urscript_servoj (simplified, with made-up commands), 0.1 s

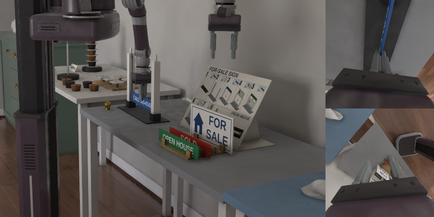R joints 9 22 49 60 0 48 -99, 504 -259 404, 1 0 -100, -100 0 -1, 51. L joints 69 88 13 63 1 16 47, 208 578 82, 0 0 -100, -89 -46 0, 4. Torso joints 933. Base. Camera 348 -1844 602, -2 97 -23, 100 2 2
right: servoj([0.1569, 0.3825, 0.8624, 1.0505, -0.0013, 0.8383, -1.7268])
right: rq_move(115)
left: servoj([1.2127, 1.5383, 0.2309, 1.0910, 0.0210, 0.2809, 0.8142])
left: rq_move(245)
set_torso([0.933])
set_base([0.000, 0.000, 0.0000])

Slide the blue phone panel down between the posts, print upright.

right: servoj([0.1542, 0.3847, 0.8605, 1.0483, -0.0026, 0.8411, -1.7234])
left: servoj([1.2113, 1.5480, 0.2291, 1.0826, 0.0170, 0.2808, 0.8174])
left: rq_move(255)
